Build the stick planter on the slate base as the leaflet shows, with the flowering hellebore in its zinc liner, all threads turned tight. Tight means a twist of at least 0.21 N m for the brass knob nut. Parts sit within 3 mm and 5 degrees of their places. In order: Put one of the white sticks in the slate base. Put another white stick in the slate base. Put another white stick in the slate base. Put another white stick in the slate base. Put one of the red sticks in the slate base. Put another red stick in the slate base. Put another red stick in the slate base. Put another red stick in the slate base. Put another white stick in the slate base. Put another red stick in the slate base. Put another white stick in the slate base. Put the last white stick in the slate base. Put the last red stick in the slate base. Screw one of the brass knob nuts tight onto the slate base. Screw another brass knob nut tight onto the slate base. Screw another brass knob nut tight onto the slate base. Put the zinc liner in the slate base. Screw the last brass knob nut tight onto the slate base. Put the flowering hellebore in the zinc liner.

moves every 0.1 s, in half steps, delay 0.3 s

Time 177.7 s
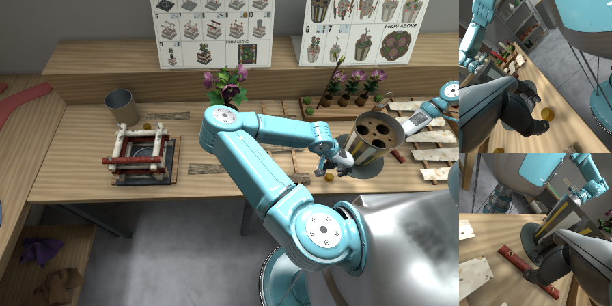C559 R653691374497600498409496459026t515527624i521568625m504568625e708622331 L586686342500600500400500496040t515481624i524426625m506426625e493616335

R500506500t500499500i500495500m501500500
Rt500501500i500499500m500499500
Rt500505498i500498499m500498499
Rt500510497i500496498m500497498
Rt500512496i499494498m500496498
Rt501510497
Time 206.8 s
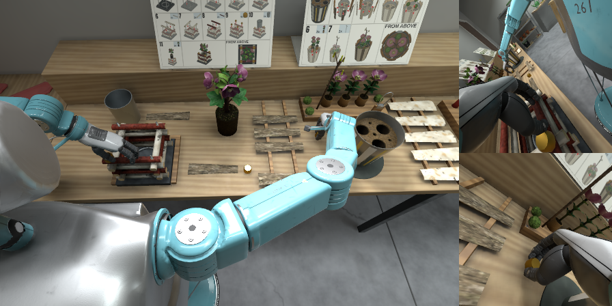C559 R586695388500600500531500595019t516530624i523562625m506566625e551621304 L416657338500600500400500496044t516479624i524420625m507420625e322600329

L480502516t494500500
L489502502t496500500i500505500m500505500
L491502497i500505500m500505500
Rt500526490i499489496m499484493 L490502499i500505500m500505500
L489502501i500505500m500505500
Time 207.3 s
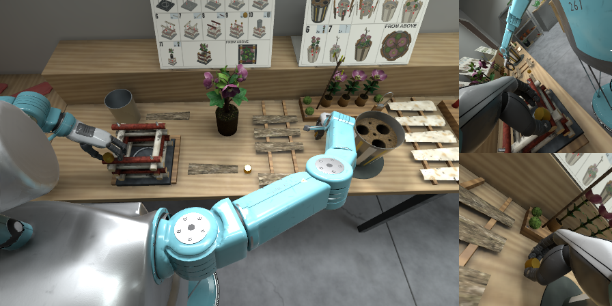C559 R586695388500600500531500595019t516530624i523562625m506566625e551621304 L408658342500600500400500496044t516483624i523424625m506424625e315603324

Li500505500m500505500
Li500505500m500505500
Li500505500m500505500
Li500505500m500505500
L498500499i500502500m500506500
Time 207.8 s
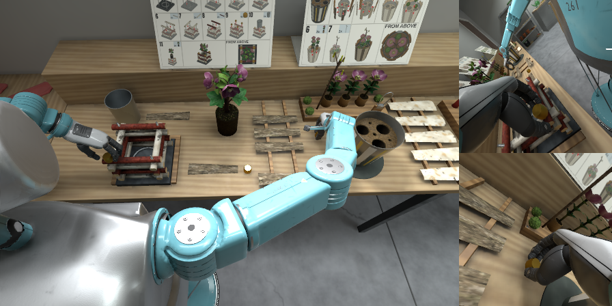C559 R586695388500600500531500595018t515530624i524561625m505566625e551621304 L406658342500600500400500496038t515486625i523432625m506432626e313603322

L498500499t500488499i500504499m500504498
Lt501474495i499510497m500510495
Lt503462488i498517493m499516491
Lt503467487i497518493m499518491
Lt503467486i496521492m499522490
hold
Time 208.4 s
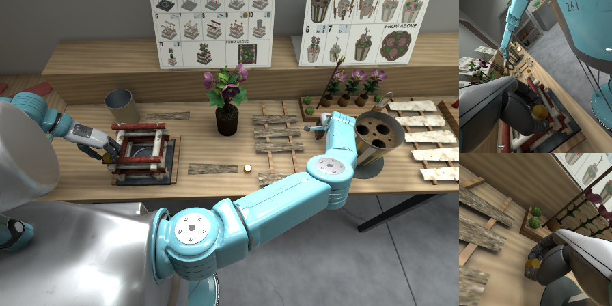C559 R586695388500600500531500595018t515530624i524561625m505566625e551621304 L406658342500600500400500496022t516473623i524437625m507436625e313603322

hold
Lt504466485
R497496501
hold
hold
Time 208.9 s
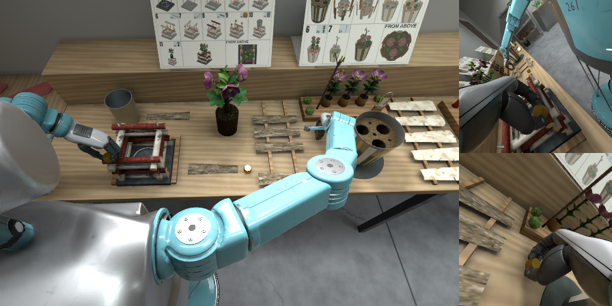C559 R586695388500600500531500595018t515530624i524561625m505566625e551621304 L406658342500600500400500496020t515473623i523439625m511437625e313603322

hold
L496500501500530500500t505466485m494523489
L496500501501560503500
Rm501483492 L496500501501572503500
L496500501500574500500e542516533
L496500501500574500500
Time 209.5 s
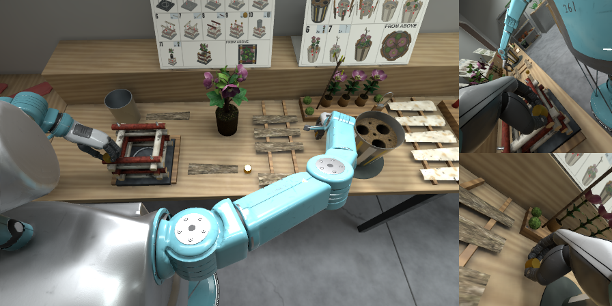C559 R586694388500600500531500595018t515530624i524561625m505566625e551621304 L406658342500600500401500510020t516472623i523438625m511437625e316605325

L496500501500574500500
L496500501500574500500e555506531
L497500501501574503500
L497500501501576503500
L497500503500574500500t505466485i498519493m495523488
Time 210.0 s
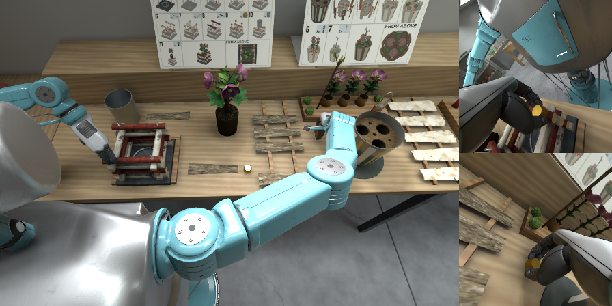C559 R586694389500600500531500595018t515530624i525561624m507566625e551621304 L406658341501600500429501570020t516473623i523438625m510437625e328609333

L497500503500574500500e560496522
L497500501502574501500
L501500503502574501500t501466486m501518491e558488515
L501500503502572501500e556466510
L502500501502572501500t496469486e552454507
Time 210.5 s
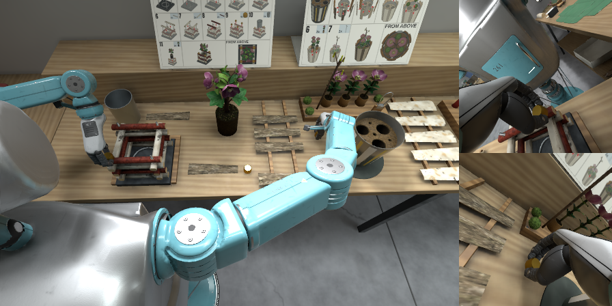C559 R586694389500600500531500595018t515530624i525561624m507566625e551621304 L406658341500600500490501599018t520472623i524439625m503440625e344610340

L502500501502574501500e554448503
L502500501500574500500t493470486i496518492e549452500
L503500499500568500500e537454496
L501500498502544501500t492470487
hold
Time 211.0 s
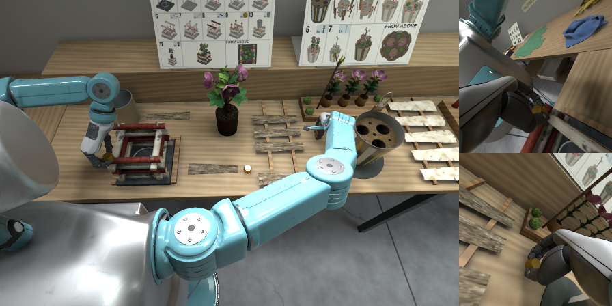C559 R586694389500600500531500595018t515530624i525561624m507566625e551621304 L405658342500600500548500587015t524470623i525439625m502440625e355602341

Rt502526490i497491497 Lt491470486i495517493m503518490
hold
Lt496478492i497512495m504515492
L504498495t498492498i500504499m504506498
Lt501501500i501499500m501499500
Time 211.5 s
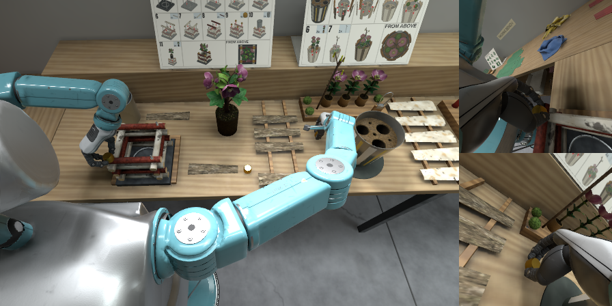C559 R586694389500600500531500595018t515530624i524561625m507566625e551621304 L405658342500600500574500567014t522470623i525440625m500441624e361596341

Lt500501500i500499500m499499500
Lt499501500i500498500m499498500
Lt499501500i500498500m500498500
Lt498505500i500493500m500493500
Lt494507500i500491499m502491500
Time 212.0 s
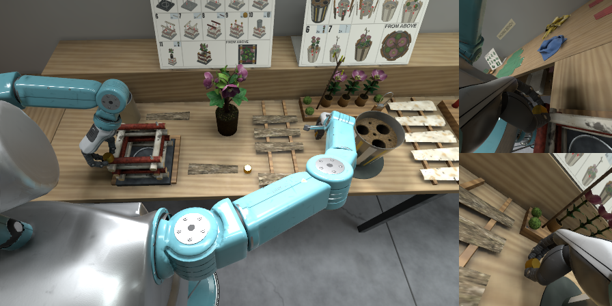C559 R586694389500600500531500595018t515530624i523561625m507566625e551621304 L405658342500600500574500567019t524472623i526438625m501439625e361596341

Rt503526491m498482492 Lt491507501i498492500
Lt494503501i498496500m503496500
L500500500500494500500t497499500i498500500m503499500
L500500500500456500500t499498500i499501500m503499500e480496497
L500500500501414498500
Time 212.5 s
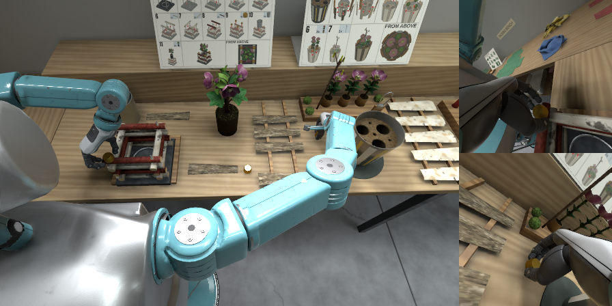C559 R586694389500600500531500595018t515530624i523561625m506565625e551621304 L406658341500600500574500567036t517480624i525428625m502430625e361596341

L499500502501394498500e441506495
L497500501498390499500m501500500e428502488
L500500500498390499500
Rt500526490m500483491 L501500498500392500500e415496476
L500500500500392500500e412486466
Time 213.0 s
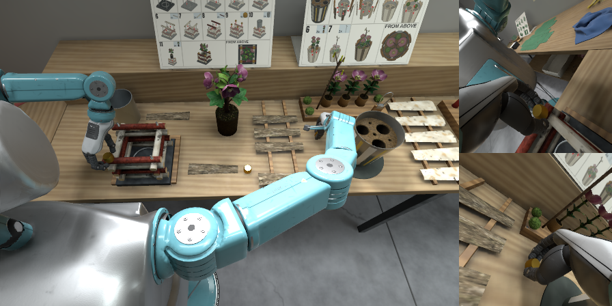C559 R586694389500600500531500595018t517530624i523561625m506565625e551621304 L406658342500600501510499599035t515478624i524429625m506428625e349596339

L500498500501392498500
L501498498501390498500e418472449
L499500497501392498500t500498500i500502500m500503500
L500500500501394498500t500496500i500504500m500505500e453436446
L501498498501400498500t500496500m500505500
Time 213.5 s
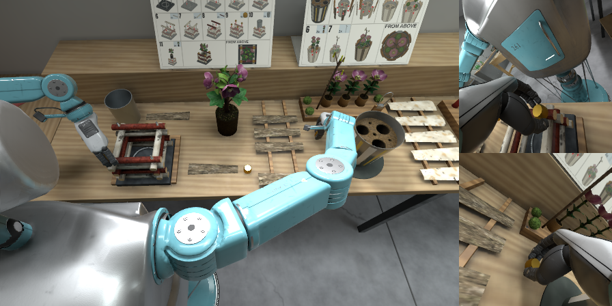C559 R586694389500600500531500595018t517529624i523561625m507565625e551621304 L406658341499600501427499569035t515478624i524429625m507428625e331594333

L501496498501436498500t500496500i500504500m500505500
L501498498501476498500t500497500i500504500m500505500
Lt500501500i500504500m500505500
Li500504500m500499500
Lt500495499i500501500m500503499
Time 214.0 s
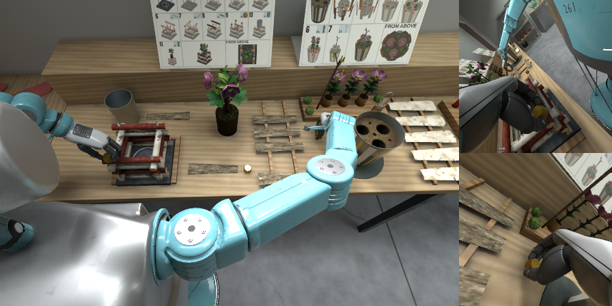C559 R586694388500600500531500595018t517529624i523561625m507565625e551621304 L406658341500600500400500496026t515475624i524434625m507435626e322577320

Rt499526490i499491497 Lt502478494i499508497m499510495
Lt503469489i498513495m499515493
Lt503472490
hold
Li498513496
L501500498500504500500
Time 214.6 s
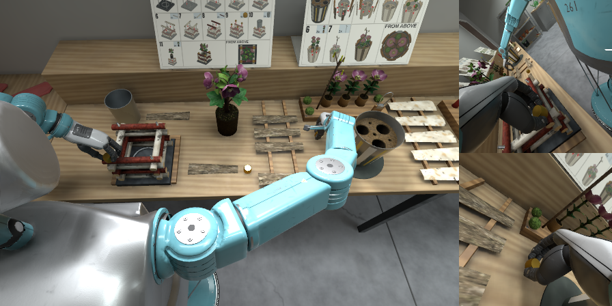C559 R586694389500600500531500595018t516529624i524561625m507565625e551621304 L406658341500600501400500497021t515472624i524437625m506436625e322577320

L500500500499526502500
L500500500497554501500t503471489i497514495m499515494e495560528
L499500497498570499500
L499500497500574500500t500474490i498513495m500514494
L501500498500574500500t498473490i498515495m501514494e533536534
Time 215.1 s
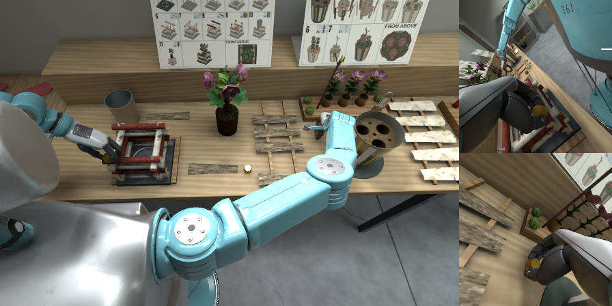C559 R586694389500600500531500595018t516529624i524561625m507565625e551621304 L406658341499600500401499510020t517472624i524437625m506437625e321584323

L501500498500574500500t498469488i498517494m501516493
L501500498500572500500t498465485i497518493m501517492
L499500497499572502500t498464483i497519492m500518491e555516531
L499500497501574503500
L501500498502572501500t496464483i497517493e559504524
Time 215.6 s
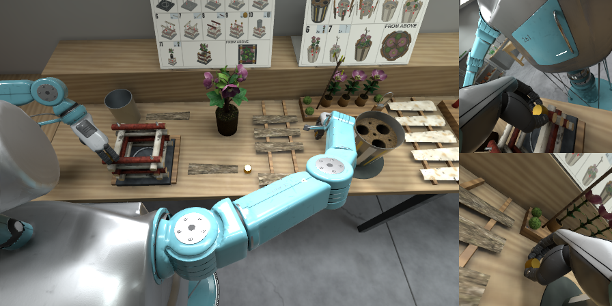C559 R586694389500600500531500595018t516529624i524561625m507565625e551621304 L406658342500600500429500570019t519471624i524437625m505438625e330595332

L502500501500556500500
L502500501500538500500
Ri499493498 L502500501502528501500t492465484
L502500501502524501500
L503500499502524501500t491465484e525494506
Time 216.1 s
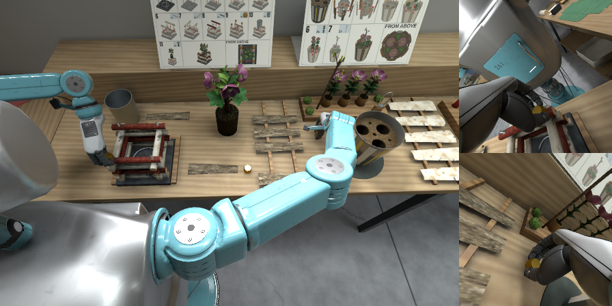C559 R586694389500600500531500595018t516529624i524561625m507565625e551621304 L406658341500600499479501598016t523470623i524439624m503439624e342597338

L504500499502524501500
L506500500502524501500t489466484m502518491
L504500499502526501500
L504500499502526501500t487467484m502519490
L505500497502526501500
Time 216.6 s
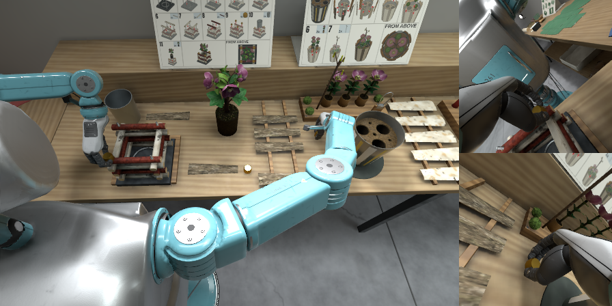C559 R586694389500600500531500595018t516529624i524561625m507565625e551621304 L405658341500600499501501600014t523468623i525440624m503439625e347597339

L507500498502526501500t486467484e523490501
L508500496502528501500t485468484i497513495m504520489
L508500496502542501500
L508500496502560501500
L508500496503554499500m502519490
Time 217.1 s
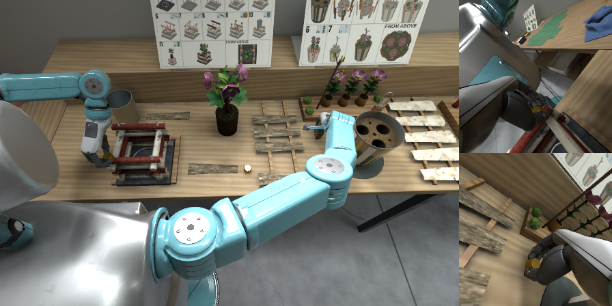C559 R585694389500600500531500595018t516529624i524561625m507565625e551621305 L405658342500600500524500597012t524467623i524441624m500439624e352596340

L501500498500480500500e490498499
Lt499468484
hold
Lt506469484i498504498m495523489
R503502499 Lt502468484i498508497m494527488
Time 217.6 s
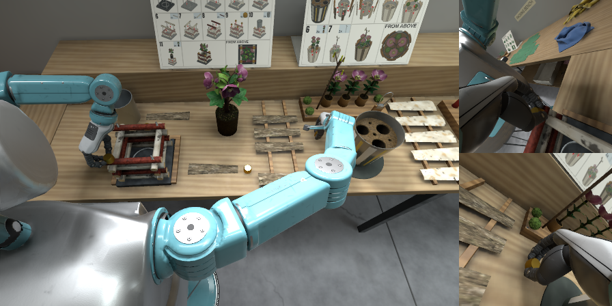C559 R586694389500600500531500595018t516529624i524561625m507565625e551621305 L404658342500600499544501590011t519466623i524445623m509436625e355597340

L504500501500500500500t498474487i498510496m495523490
L504500508t496484492i498514495m496519491
Lt497484491i497516494m497519491
Lt498484491i497518493m500520490
hold
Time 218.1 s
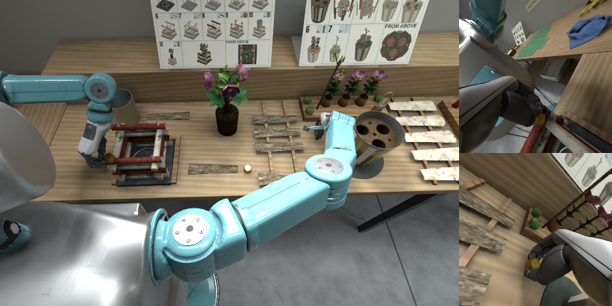C559 R585694388500600501531499595018t516529624i524561625m507565625e551621305 L403658340499600497539503592000t523448616i523444623m508443624e354597340

Lt499484491i497520492m501520490
Lt498483490
Lm499521489
L511500510505496497500t498488492i498517493m500518490
L516500510t496506501i501506498m500505496
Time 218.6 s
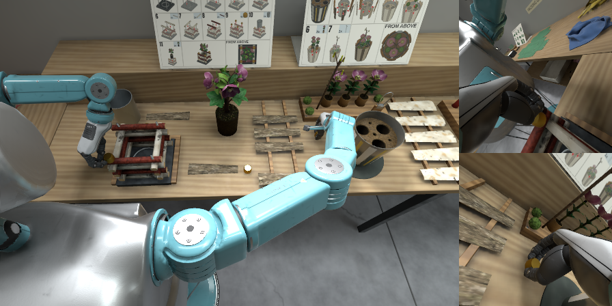C559 R585694388500600501531500595018t516529624i524561625m507565625e551621305 L403658340498600497539504592000t521447617i523442625m505443625e354597340

L516498510t495527506i502491501m500488500
Lt494534506i502485501m500485500
Lt492538507i501487501m500483501
Lt489542508i501493500m500491501
Lt486544508i500499500
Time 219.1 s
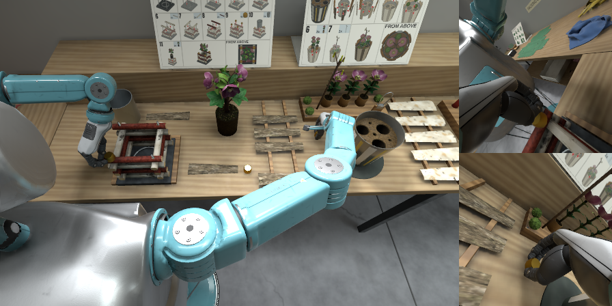C559 R585694388500600500531500595018t516529624i524561625m507565625e551621305 L404658340499600498539503592000t522447616i523439626m506443624e354597340

Lt484546507
Lt482541504i500501499m500501500
L504504501502500501500t495503500
L496500499t503484501
Lt506480501
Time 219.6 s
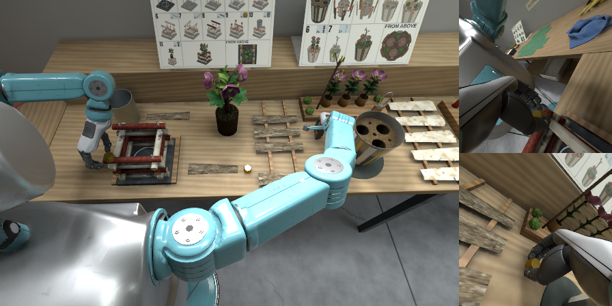C559 R586694389500600500531500595018t516529624i524561625m507565625e551621305 L405657341500600498538501592044t516486624i524427627m507428625e354597340

Lt504486500i500501500
hold
Lt501497500
hold
hold
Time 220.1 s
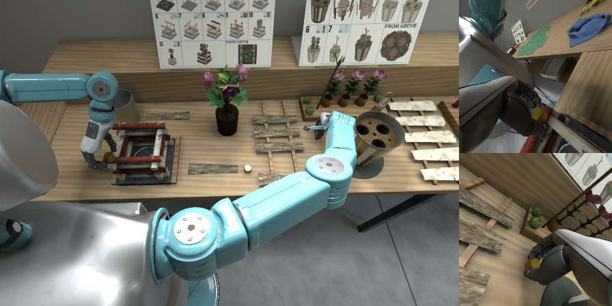C559 R586695389500600500531500595018t516529624i524561625m507565625e551621305 L405658342500600499538501592036t514479624i524428626m507429625e354597340

hold
hold
Rt501526490m498482491 Lt501499500
hold
hold
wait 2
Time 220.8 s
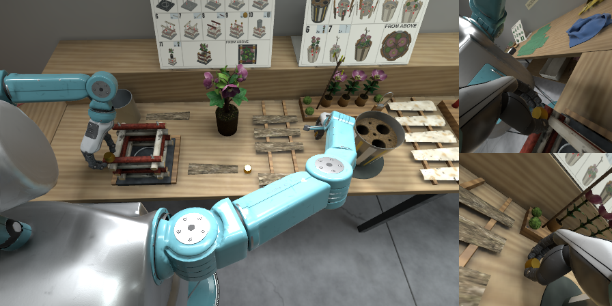C559 R586695389500600500531500595018t516529624i524561625m506565624e551621305 L405658342500600499538501592035t515478624i524429626m507429625e354597340

L500500500500476500500t501498500
L503500499500434500500e456498492
L503500499501404498500
L503500499502394501500t500499500e420498479
L503500499500392500500t499500500e417492472
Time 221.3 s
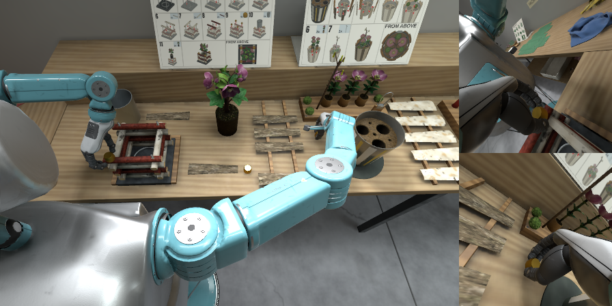C559 R586695389500600500531500595018t516530624i524561625m505565624e551621305 L406658342500600499525501597034t515478624i524429626m507429625e350597340

L503498499500392500500t499501500
L503498499501392498500e419476458
L503500499501392498500
L504498499501394498500t500495500i500506500m500505500e443448449
L504498499500398500500
